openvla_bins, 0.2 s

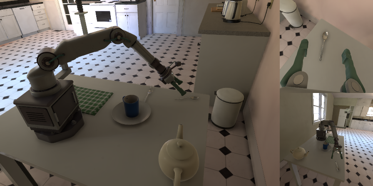R 234 -31 967, 74 57 35, -4 55 -83, 100. Camera 601, -5 -84 -55

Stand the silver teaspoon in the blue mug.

133 132 133 128 127 127 255
